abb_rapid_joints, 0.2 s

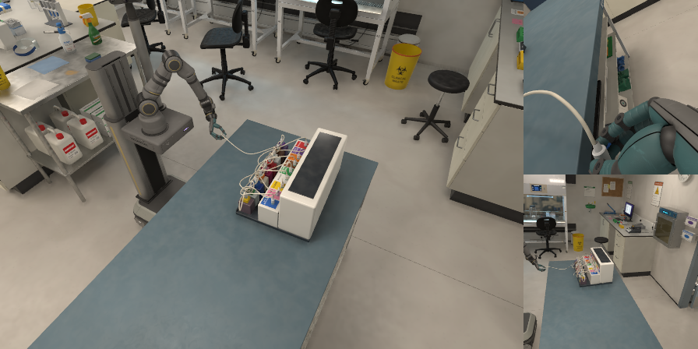R joints -52 33 3 127 103 -58 78, 404 166 855, 93 6 -37, -13 -87 -47, 8, tips 13 28 104, 21 48 105, 5 49 105. Torso joints 525. Base. Camera 1287 -908 1977, -35 59 -72, 86 50 -1
MoveAbsJ [-51.9,33.4,2.7,126.9,102.5,-58.3,77.6], vmax, fine, tool0;
g_MoveTo 7.8;
Set_thumb [13.0,28.1,104.2];
Set_index [20.7,48.0,105.0];
Set_middle [4.8,48.9,104.9];
Set_torso [524.5];
Set_base [0.0,0.0,0.0];

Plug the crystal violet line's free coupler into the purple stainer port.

MoveAbsJ [-51.1,20.9,1.4,130.0,98.6,-59.6,71.1], vmax, fine, tool0;
g_MoveTo 0.0;
Set_thumb [14.6,43.5,98.7];
Set_index [18.9,41.3,102.3];
Set_middle [4.5,41.3,101.3];
Set_base [-0.1,0.2,0.0];
